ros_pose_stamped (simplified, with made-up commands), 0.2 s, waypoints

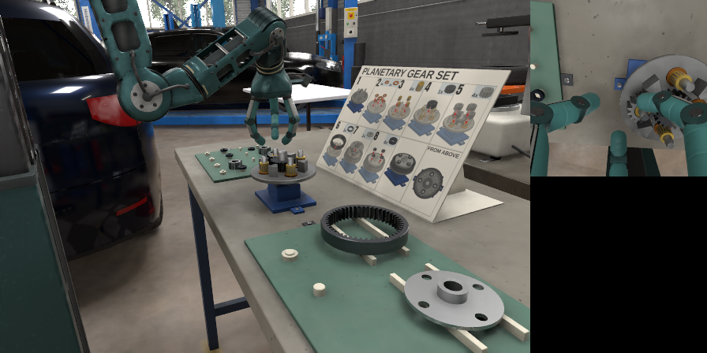R 406 24 121, 0 0 -100, -57 -82 0, 45, tips 0 -31 152, 26 15 152, -27 15 152. Base. Camera -18 -715 318, 45 83 -32, 87 -49 -5
pose: {position: {x: 0.4064, y: 0.0235, z: 0.1206}, orientation: {x: 0.955, y: -0.297, z: 0.002, w: 0.001}}
gripper: {position: 0.0449}
thumb: {thumb_x: 0.0000, thumb_y: -0.0310, thumb_z: 0.1523}
index: {index_x: 0.0263, index_y: 0.0152, index_z: 0.1522}
middle: {middle_x: -0.0267, middle_y: 0.0154, middle_z: 0.1520}
base: {forward: 0.0000, left: 0.0000, turn_left: 0.000}

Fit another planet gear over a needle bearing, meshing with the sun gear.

pose: {position: {x: 0.4331, y: 0.0716, z: 0.1221}, orientation: {x: 0.955, y: -0.297, z: 0.002, w: 0.000}}
gripper: {position: 0.0469}
thumb: {thumb_x: 0.0000, thumb_y: -0.0311, thumb_z: 0.1525}
index: {index_x: 0.0273, index_y: 0.0159, index_z: 0.1523}
middle: {middle_x: -0.0268, middle_y: 0.0153, middle_z: 0.1521}
base: {forward: -0.0001, left: 0.0000, turn_left: 0.000}
